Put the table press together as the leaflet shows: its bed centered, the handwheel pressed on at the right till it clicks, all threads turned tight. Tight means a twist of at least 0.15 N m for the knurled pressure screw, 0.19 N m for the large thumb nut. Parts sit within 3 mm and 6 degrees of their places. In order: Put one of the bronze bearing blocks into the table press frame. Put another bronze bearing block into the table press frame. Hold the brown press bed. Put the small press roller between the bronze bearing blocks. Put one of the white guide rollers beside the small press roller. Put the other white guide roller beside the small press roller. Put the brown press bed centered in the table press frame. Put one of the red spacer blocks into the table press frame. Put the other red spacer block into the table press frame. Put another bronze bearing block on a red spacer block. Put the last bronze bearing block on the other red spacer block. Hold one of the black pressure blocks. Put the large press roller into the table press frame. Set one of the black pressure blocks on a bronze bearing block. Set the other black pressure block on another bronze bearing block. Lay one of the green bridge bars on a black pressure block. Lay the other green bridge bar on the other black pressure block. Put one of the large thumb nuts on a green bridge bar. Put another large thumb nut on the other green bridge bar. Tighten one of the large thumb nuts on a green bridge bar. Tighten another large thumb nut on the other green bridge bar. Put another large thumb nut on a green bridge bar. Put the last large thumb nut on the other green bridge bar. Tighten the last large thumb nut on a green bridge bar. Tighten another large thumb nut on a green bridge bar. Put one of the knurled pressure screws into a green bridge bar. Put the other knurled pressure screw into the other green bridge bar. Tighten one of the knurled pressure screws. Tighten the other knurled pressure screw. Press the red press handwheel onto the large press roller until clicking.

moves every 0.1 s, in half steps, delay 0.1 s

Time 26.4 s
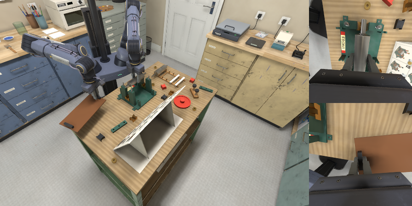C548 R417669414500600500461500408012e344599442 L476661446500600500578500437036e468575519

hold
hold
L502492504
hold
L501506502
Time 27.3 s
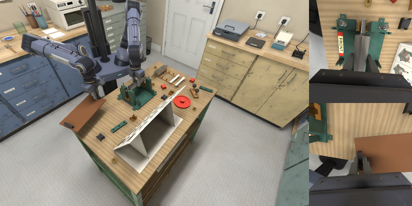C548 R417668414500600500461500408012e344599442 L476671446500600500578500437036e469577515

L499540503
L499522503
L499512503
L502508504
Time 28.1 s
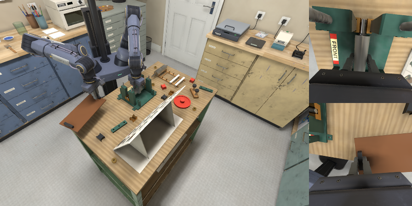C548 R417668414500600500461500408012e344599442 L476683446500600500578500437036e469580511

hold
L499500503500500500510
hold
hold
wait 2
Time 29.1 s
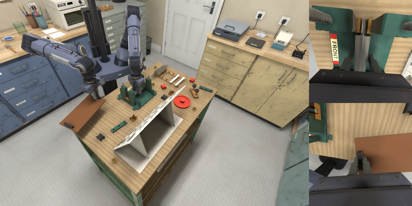C548 R417669414500600500461500408012e344599442 L476683446500600500578500437046e469579512

L522444494
L546442489
L571454482
L590470475
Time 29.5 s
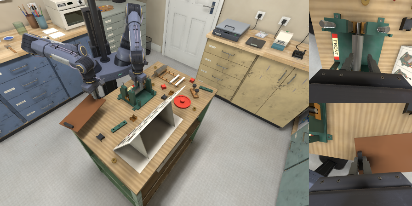C548 R417668414500600500461500408012e344599442 L482671444500600500578500437040e471579514

L600486472
L602496471
L602500476
L601502485
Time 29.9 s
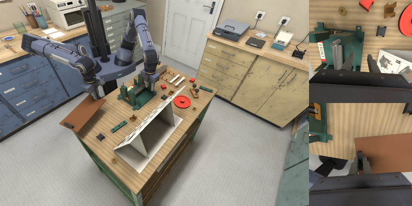C548 R417669414500600500461500408012e344599442 L504669437500600501578500437040e480587507

L602502500
L603502515
L595502537
L584502555e544508528
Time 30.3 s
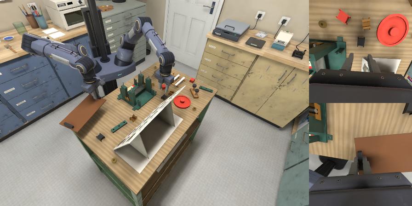C548 R417668414500600500461500408012e344599442 L526669438500600501578501437040e489595505

L570500573
L561502586499498498500
L551502593
L544500596
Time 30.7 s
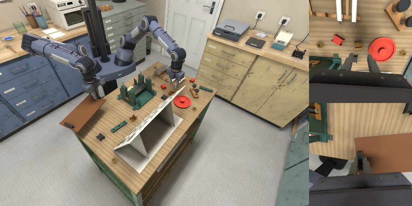C548 R417668414500600500461500408012e344599442 L542670454500600500578500438040e496590516

L542500597
L541502596
L535504583
L527506565
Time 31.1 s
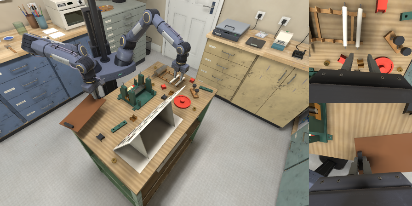C548 R417668414500600500461500408012e344599442 L551671474501600500578499438040e498586527

L515518540
L505530515
L499522503
hold
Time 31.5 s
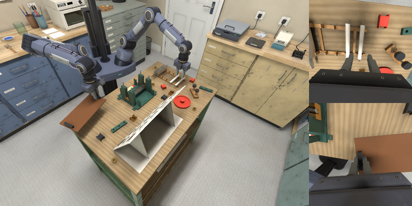C548 R417668414500600500461500408012e344599442 L554676481500600500578500438040e500586529

hold
hold
hold
L508518512
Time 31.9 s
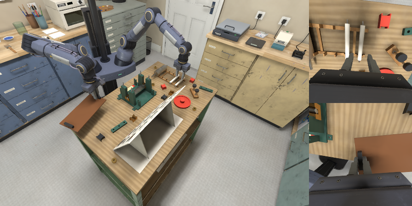C548 R417668414500600500461500408012e344599442 L554676481501600500578500438040e499586529

L515538522
L516550524499502503500
L510548517
L505542511
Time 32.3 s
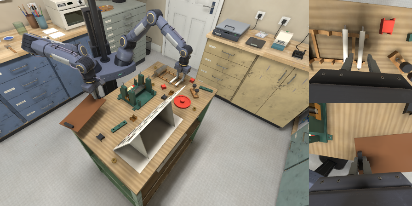C548 R417668414500600500461500408012e344599442 L557685485499600500578501437040e503590528

L500536504499500498468
L498522501
hold
hold
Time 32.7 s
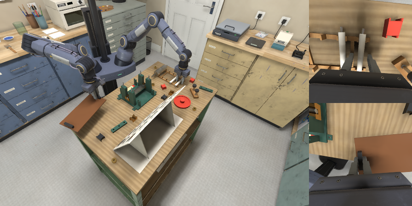C548 R417668414500600500461500408012e344599442 L557691485500600500578500437031e505591527

L499498503
hold
hold
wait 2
L498474501500506500500
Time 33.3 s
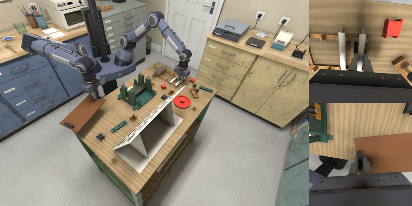C548 R417668414500600500461500408012e344599442 L557691485500600500578500437015e505591527

L494448501500514500500
L475426494500534500500
L450420488500556500500
L429422481500566500500
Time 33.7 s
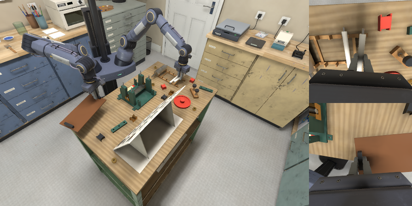C548 R417668414500600500461500408012e344599442 L552677484500600499560499420015e500585532

L417434480501568502500
L410444479503568501500
L405448477500570500500
L402452476500570500500
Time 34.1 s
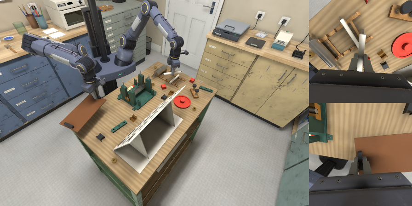C548 R417668414500600500461500408012e344599442 L533664479500600500512500401015e491577539

L405454477501566502500
L404454475501566502500
L401454474500568500500
L404456475500568500500
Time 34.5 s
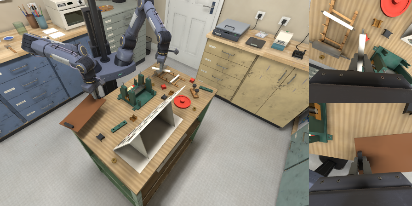C548 R417668414500600500461500408012e344599442 L512655473500600500462500408015e485573543

L402454476500570500500
L405456477501568502500
L405456477501566502500
L404456475501568502500
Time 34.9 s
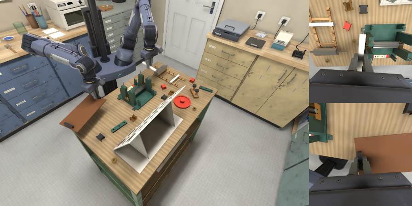C548 R417668414500600500461500408012e344599442 L491645468500600500420500439015e482571544

L405460477500566500500
L402472476500568500500e497504475
L401488474498568501500
L414522479499566503500
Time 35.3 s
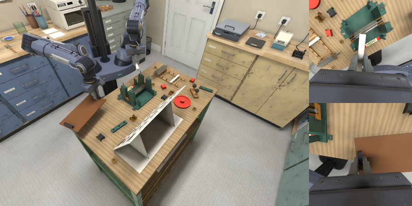C548 R417668414500600500461500408012e344599442 L470639462500600500401500487015e480571539

L432556484501564502500
L455584490500566500500
L476600496498568501500
L492602502498566501500
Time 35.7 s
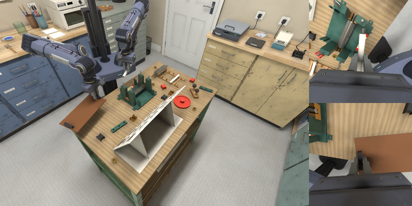C548 R417668414500600500461500408012e344599442 L459656459500600501407500536015e482574531

L499592503500556500500
L499576503500538500500
L499554503498520501500
L499524503
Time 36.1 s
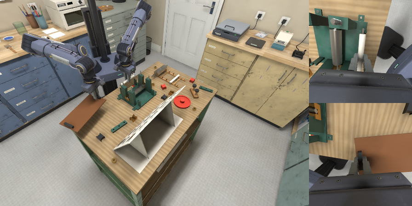C548 R417668414500600500461500408012e344599442 L459673459500600500422500562015e484578524

L502506504500502500500
hold
L501498502
hold
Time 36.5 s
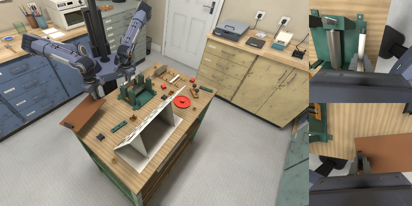C548 R417668414500600500461500408012e344599442 L459674459500600500422500563015e485579524

L499506503
L499514503
L501516502
L501514502497498499500
L501514502
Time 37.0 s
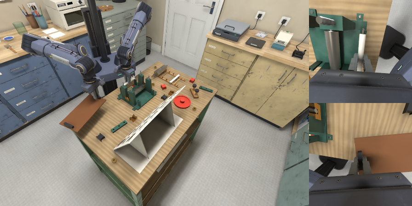C548 R417668414500600500461500408012e344599442 L459677459500600500422500563015e485579522

L498512501
L499512503
L499510503
hold
